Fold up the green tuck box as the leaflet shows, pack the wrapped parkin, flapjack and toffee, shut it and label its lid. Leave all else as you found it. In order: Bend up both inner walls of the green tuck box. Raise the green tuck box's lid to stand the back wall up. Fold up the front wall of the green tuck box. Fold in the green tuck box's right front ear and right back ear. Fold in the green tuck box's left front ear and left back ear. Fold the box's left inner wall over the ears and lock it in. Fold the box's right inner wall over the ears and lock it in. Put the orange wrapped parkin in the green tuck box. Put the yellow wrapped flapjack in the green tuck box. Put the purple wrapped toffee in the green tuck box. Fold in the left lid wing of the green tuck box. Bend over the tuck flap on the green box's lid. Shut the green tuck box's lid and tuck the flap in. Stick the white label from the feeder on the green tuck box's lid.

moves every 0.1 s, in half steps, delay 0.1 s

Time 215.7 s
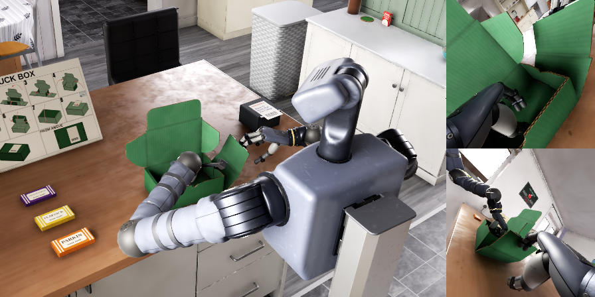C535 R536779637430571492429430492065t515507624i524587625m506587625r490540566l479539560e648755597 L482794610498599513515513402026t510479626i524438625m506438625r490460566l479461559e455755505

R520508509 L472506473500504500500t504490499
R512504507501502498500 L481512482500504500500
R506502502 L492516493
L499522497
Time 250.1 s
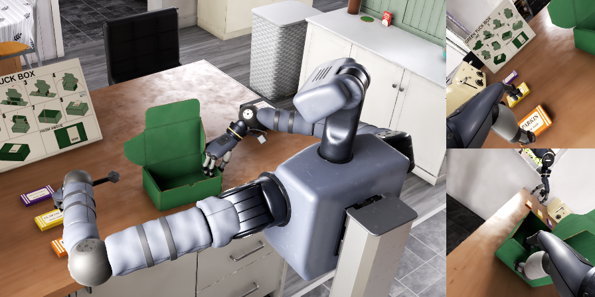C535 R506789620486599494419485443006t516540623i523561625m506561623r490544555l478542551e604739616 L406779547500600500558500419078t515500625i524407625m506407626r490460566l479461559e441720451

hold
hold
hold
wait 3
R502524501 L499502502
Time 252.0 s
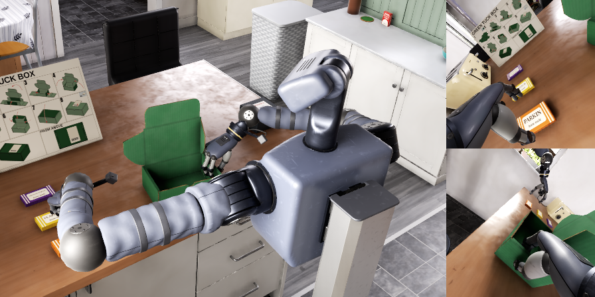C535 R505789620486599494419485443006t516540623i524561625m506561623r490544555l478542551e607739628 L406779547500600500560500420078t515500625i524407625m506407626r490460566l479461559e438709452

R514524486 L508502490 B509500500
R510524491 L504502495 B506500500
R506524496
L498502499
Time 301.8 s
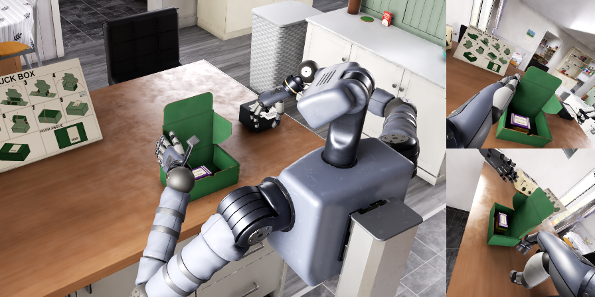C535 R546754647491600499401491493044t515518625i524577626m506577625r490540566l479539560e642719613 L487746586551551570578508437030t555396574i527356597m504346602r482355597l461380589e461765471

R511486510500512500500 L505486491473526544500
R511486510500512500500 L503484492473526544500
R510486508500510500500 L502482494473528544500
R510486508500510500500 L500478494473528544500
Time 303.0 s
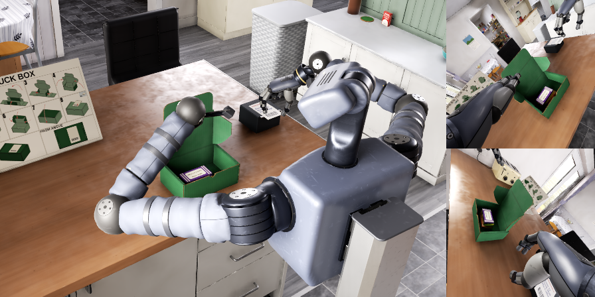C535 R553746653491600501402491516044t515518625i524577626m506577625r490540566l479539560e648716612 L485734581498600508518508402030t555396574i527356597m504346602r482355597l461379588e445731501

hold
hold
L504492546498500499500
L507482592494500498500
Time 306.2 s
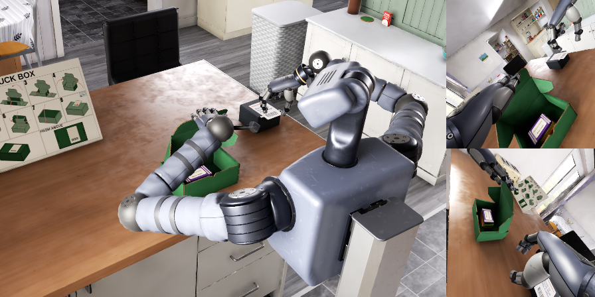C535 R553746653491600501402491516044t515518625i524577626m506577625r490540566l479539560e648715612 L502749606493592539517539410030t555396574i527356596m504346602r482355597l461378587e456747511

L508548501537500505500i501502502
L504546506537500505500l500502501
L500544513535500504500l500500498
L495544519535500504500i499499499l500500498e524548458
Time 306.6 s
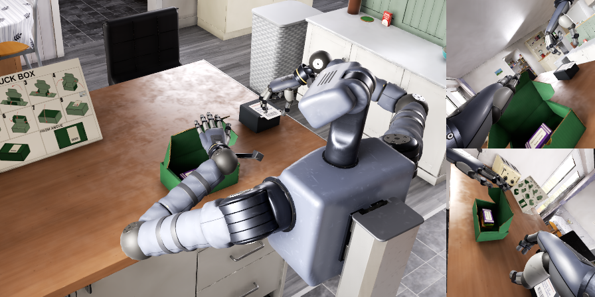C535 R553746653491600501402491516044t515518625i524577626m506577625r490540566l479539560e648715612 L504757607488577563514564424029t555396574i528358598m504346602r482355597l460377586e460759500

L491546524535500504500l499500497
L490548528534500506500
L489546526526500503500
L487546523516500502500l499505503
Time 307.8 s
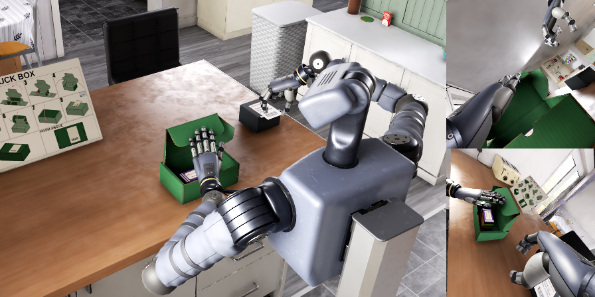C535 R553746653491600501402491516044t515518625i524577626m506577625r490540566l479539560e648715612 L497777619485553584509585448029t555396574i527357597m504346602r483355597l460376583e473773493

L478528524l498502502
L478526524l498502503
L485518518r499502503
Ll500503503
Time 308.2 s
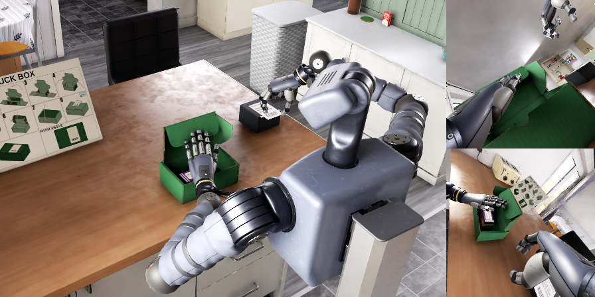C535 R553746653491600501402491516044t515518625i524577626m506577625r490540566l479539560e648715612 L494782623485553584509585448029t555396574i527357597m504346602r483353595l459377585e475774495

Lr499504504
Lr499503503
L498500499r499503503l501501501
L505486487r499503504l501501502
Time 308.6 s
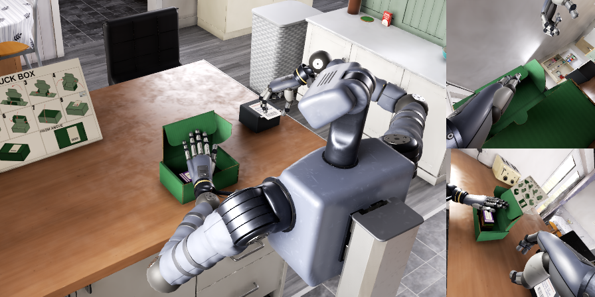C535 R553746653491600501402491516044t515518625i524577626m506577625r490540566l479539560e648715612 L494782623485553584509585448029t555396574i527357597m504346602r483354596l459379587e475774495

L515468471
L522458451494500498500l501500500e469484474
L527454431488500498500r500500499e457474467
L526452418482502496500r500498498l500499499e450466463
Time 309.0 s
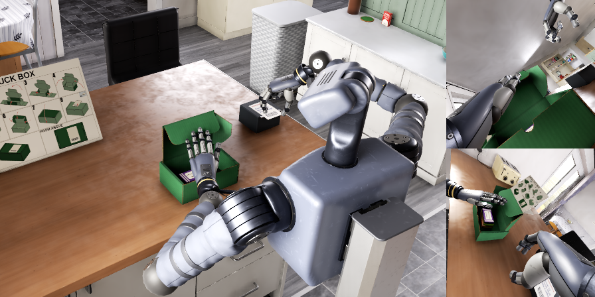C535 R553746653491600501402491516044t515518625i524577626m506577625r490540566l479539560e648715612 L497776615485555582510583446029t555396574i527357597m504346602r482357600l461379588e469771489

L519454413476506496500l499498498e442456460
L488454417469516493500e415418454
L455456426464526489500e394376446
L436460441464530489500r500500499
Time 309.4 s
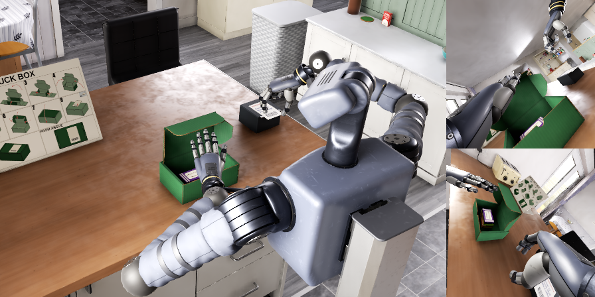C535 R553746653491600501402491516044t515518625i524577626m506577625r490540566l479539560e648715612 L498766597494571571508571430029t555396574i527357597m504346602r482355598l460378586e452754479

L435464451468530488500r500499499
L440466459472526490500r500500499
L453470470477520492500
L463476478482516491500
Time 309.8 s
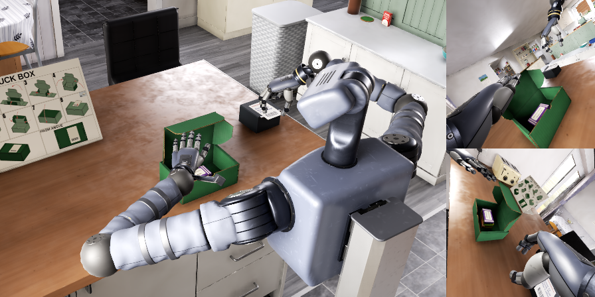C535 R552746653491600501402491516044t515518625i524577626m506577625r490540566l479539560e648715612 L486759586511584553497553415029t555396574i527357597m504346602r482355597l460377585e440727469

L468482482484514492500
L466484481483512494500e490426486
L466484481483512494500e493430489
L464480483485512495500e498452489
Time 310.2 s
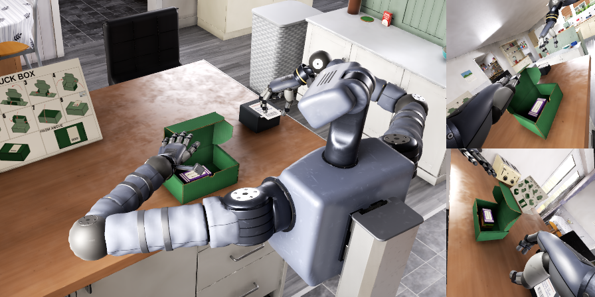C535 R553746653491600501402491516044t515518625i524577626m506577625r490540566l479539560e648715612 L479756581520589540490543410029t555396574i527357597m504346602r482355597l460377585e438712466

L464478483485514495500e501478492
L466480483483514494500e501496492
L466480483483516494500e501506498
L466480483483516494500e500510500
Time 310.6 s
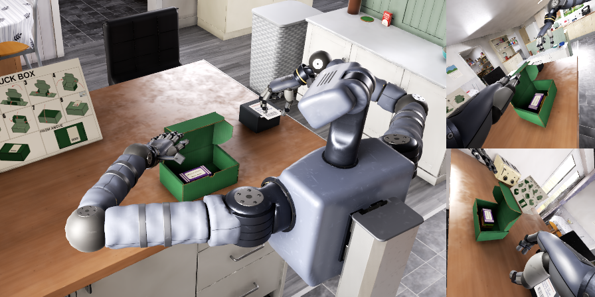C535 R553746653491600501402491516044t515518625i524577626m506577625r490540566l479539560e648715612 L471751577527592528483533407029t555396574i527357597m504346602r482355597l460377585e438710464

L473482486488512493500e501514504
L488490493e500508500
L499498497498502499500
hold
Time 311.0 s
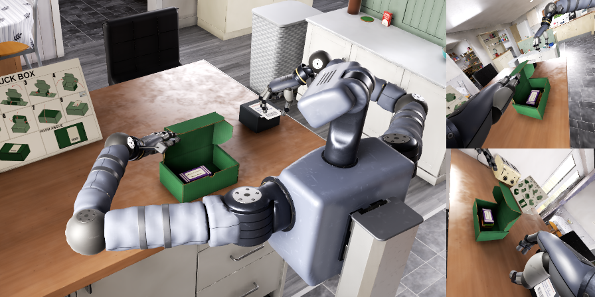C535 R553746653491600501402491516044t515518625i524577626m506577625r490540566l479539560e648715612 L467749575532593519478527406029t555396574i527357597m504346602r482355597l460377585e438712464

L500500500
hold
hold
Le501516503
Le503534499
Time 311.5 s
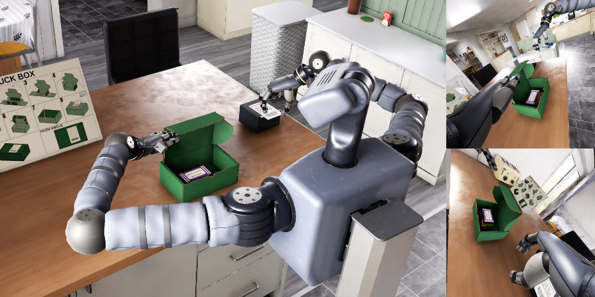C535 R553746653491600501402491516044t515518625i524577626m506577625r490540566l479539560e648715612 L467749575532593519477527406029t555396574i527357597m504346602r482355597l460377585e438713464

Le504538501
Le504534501
Le505536504
Le506536502
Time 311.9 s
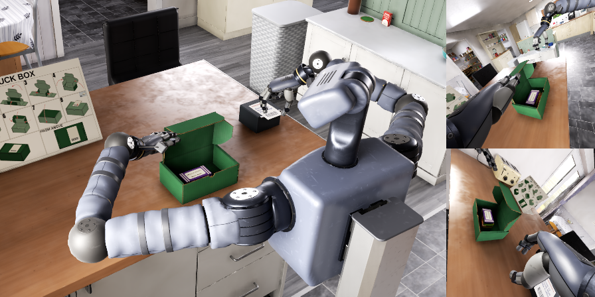C535 R553746653491600501402491516044t515518625i524577626m506577625r490540566l479539560e648715612 L467749574532593519477527406029t555396574i527357597m504346602r482355597l460377585e439721465

Le507538505
Le508540507
Le510544508
Le512546513
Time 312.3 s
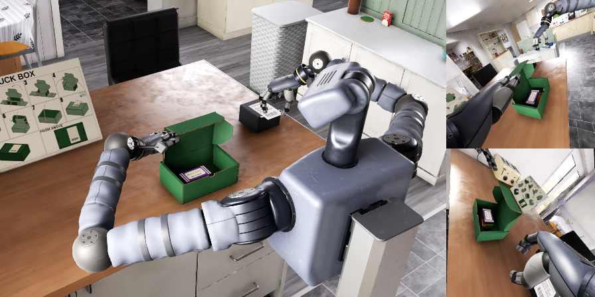C535 R553746653491600501402491516044t515518625i524577626m506577625r490540566l479539560e648715612 L467749574532593519477527406029t555396574i527357597m504346602r482355597l460377585e441729466

Le515552516
Le515546516
hold
hold
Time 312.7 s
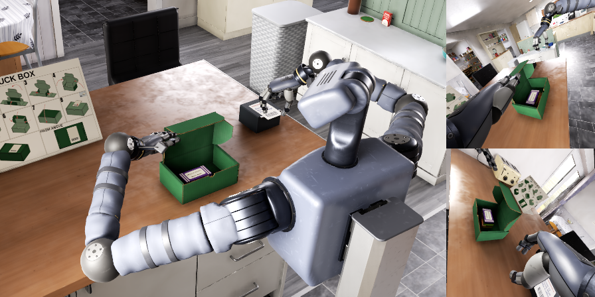C535 R553746653491600501402491516044t515518625i524577626m506577625r490540566l479539560e648715612 L467749574532593519477527406029t555396574i527357597m504346602r482355597l460377585e444738469

hold
Lt501500500i500500501
Lt514512507i499506507m500504504r501501501
Lt523539524i497518517m500514512r502507508l501502502
Lt509568541i496526521m500529519r503519517l504504505
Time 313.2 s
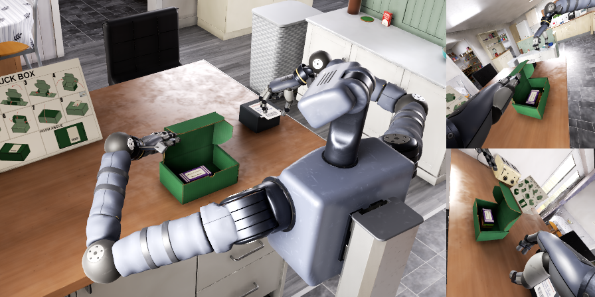C535 R553746653491600501402491516044t515518625i524577626m506577625r490540566l479539560e648715612 L467749574532593519477527406033t563402578i526360601m504349604r482356598l460377586e444738469

Lt471588543i496525517m500539518r504527519l508510511
Lt441582527i497519510m500530511r504530516l511518515
Lt448552509i498513506m500518504l508513511
Lt471525498
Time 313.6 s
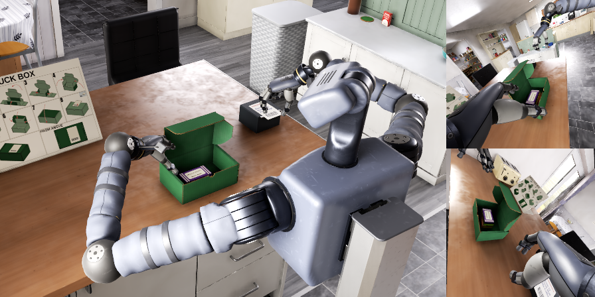C535 R553746653491600501402491516044t515518625i524577626m506577625r490540566l479539560e648715612 L467749574532593519477527406093t534497626i521389622m504389624r487387619l470392600e444738469

Lt490509498l501501501
Lt496503499
Rt500499500
Rt500495501i500506501m500502501r500499502
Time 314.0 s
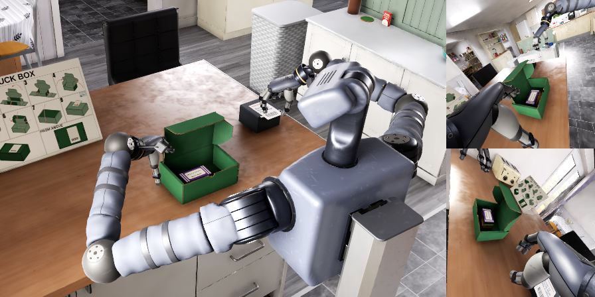C535 R553746653491600501402491516044t515518625i524577626m506577625r490540566l479539560e648715612 L467749574532593519477527406096t516512623i521394624m504393625r488393621l471395602e444738469

Rt500486501i499515501m500511501r500497515l501498508
Rt500477500i498524500m499521501r498516544l500503530
Rt500476497i497522497m498525499r496550552l496529547
Rm498519498r497566537l490561535
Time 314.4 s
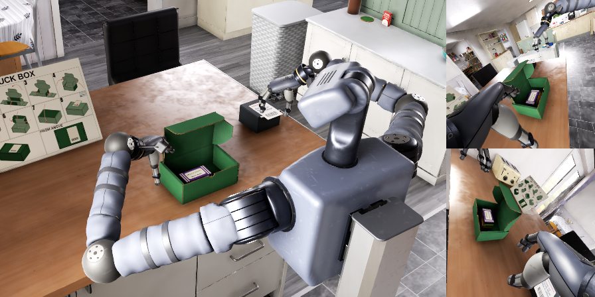C535 R553746653491600501402491516079t515500626i523596626m505592627r489543598l482538580e648715612 L467749574532593519477527406096t515512623i521394624m504393625r488393621l472396602e444738469

Rr500545513l493561512
Rr501521499
Ri500501500m500501500r500510498l501513494
Rl500505497
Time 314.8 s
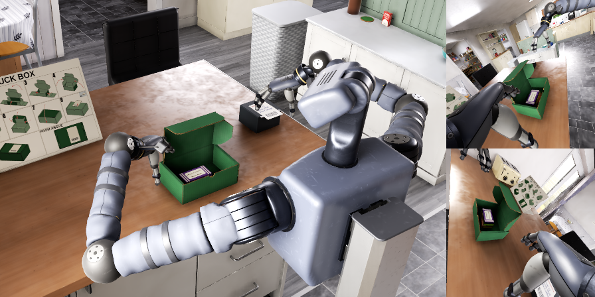C535 R553746653491600501402491516096t515488623i521605624m504606625r488601623l472601604e648715612 L467749574532593519477527406096t515512623i521394624m504393625r488393621l472396602e444738469

R496498499t500508501i500494501m500496500r500498499l500496502 L499498504t500497501i500503501m500505500r500504500l500502501
R472492500493498508500t500518501i500485501m500487500r500489500l500490505 L485488531501500503500t500489501i500512501m500513500r500513500l501509504
R442484502486492516500t500516501i500486501r500488500l500490505 L467476562503502503500t500489501i500515501m500513500r500513500
R426480505484490522500t500508500i500489500m500487500r500488500l500495502e444508520 L456470580505502504500t500488500i500512500m500513500r500513500l500505503
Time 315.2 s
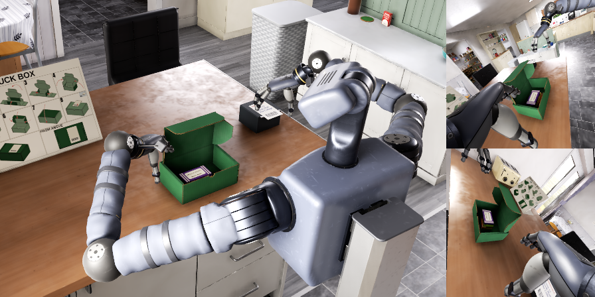C535 R549745652487599498402488515081t515500624i521595625m504598625r488598622l472595607e643717614 L465747578531593519477527407088t515505625i521403626m504402625r488401621l472401605e443738477

R421480505484490522500t500503500m500495500r500495500l500496501e440506519 L455470584505502504500i500504500m500506501r500506500l500506503
R422482504484490520500m500495500r500495500l500498501 L464472581t500495500i500504500m500505500r500505500l500506503
R423484502485490518500m500497500 L473476580503502503500t500496500m500501500
R418494504491494514500 L489490583503500503500t500489500i500507500m500503500
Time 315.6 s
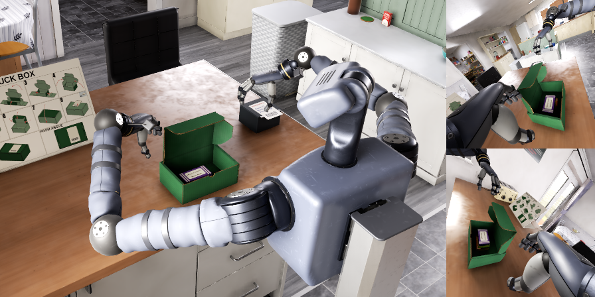C535 R531741653474595484404475510068t515505624i521588625m504589625r488589622l472591609e628719617 L456741596530593521475529408070t515496624i521411625m504411625r488411621l472409608e445736496

R413506506495498509500 L502502588503500503500t500496500i500501500m500501500
R407514509 L513512592t500501500
R411514510 L517514587
R443510505 L514510556
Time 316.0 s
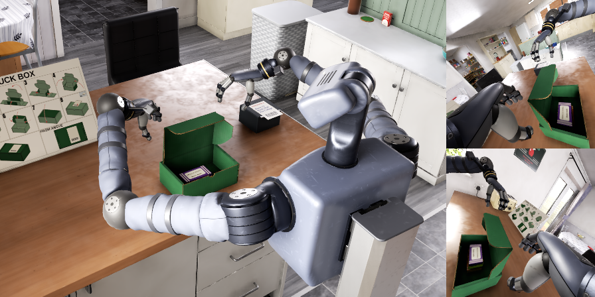C535 R512742654469593479405470509067t515506624i521587625m504587625r487588622l472590609e609720618 L457742616529593522473530408064t515492624i521414625m504412625r488412621l472410609e451733514

R481502499
R501496498
R503496497
hold
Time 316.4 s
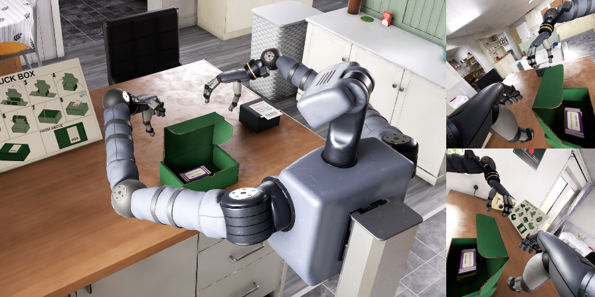C535 R507743655469593480405470509067t515506624i521587625m504587625r487588622l472590609e606720618 L458742620529593522473530408066t515493624i521413625m504412625r488412621l472410609e452732516

L499502502
hold
R499502502 L497502501
hold
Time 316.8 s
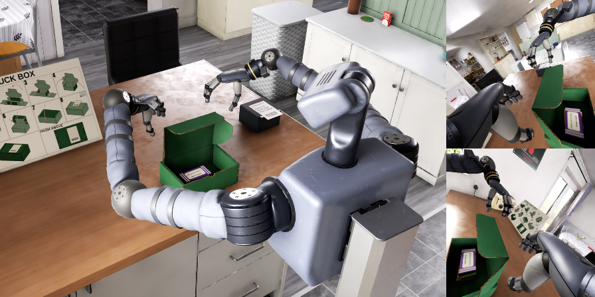C535 R507743655469593480405470509067t515506624i521587625m504587625r487588622l472590609e606720618 L458743621529593522474530408066t515493624i521413625m504412625r488412621l472410609e452733516

hold
hold
hold
R500516494502502501500 L507518498502498501500
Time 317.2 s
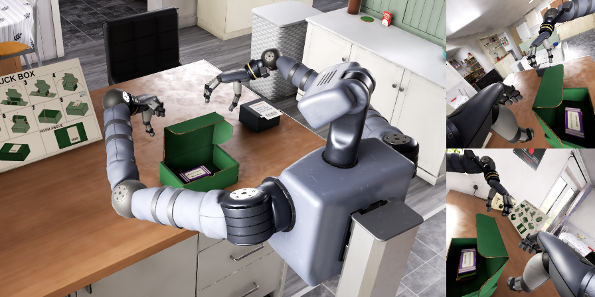C535 R507743655469593480405470509067t515506624i521587625m504587625r487588622l472590609e606720618 L458743621529593522474530408066t515493624i521413625m504412625r488412621l472410609e452732516

R499534485501504503500e522518499 L516534497
R501544481501504503500e524524498 L518544496503500503500
R500542483501504503500e523524496 L518540496503500503500
R497534480501504503500e520520497 L520534497502496501500
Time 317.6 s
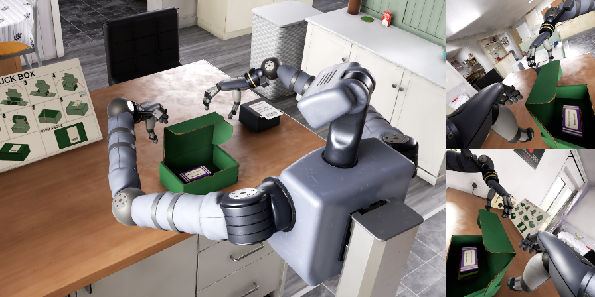C535 R507751652467593482406468511067t515506624i521587625m504587625r487588622l472590609e611724617 L461751620527593524474531409066t515493624i521413625m504412625r488412621l472410609e453738513

R494524476501504503500 L525524496503494499500
R491514473 L531514496501492496500
R491506471 L533504497499490496500
R493502468503504503500 L534504495505490498500
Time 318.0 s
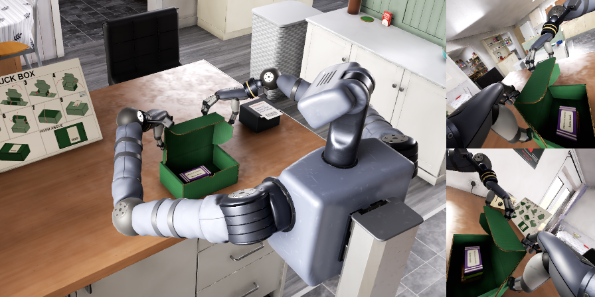C535 R505755646466592483406467513067t515505624i521587625m504587625r487588622l472590609e614727617 L467754620527593526480532408066t515494624i521413625m504412625r488412621l472410609e453742510

R493504466505508508500t501501501 L534506493510490502500
R500508466512506515500 L533508486518494504500
R508512467517502519500 L530510481523498508500
R515516469518498519500t501502500 L525516477524502511500
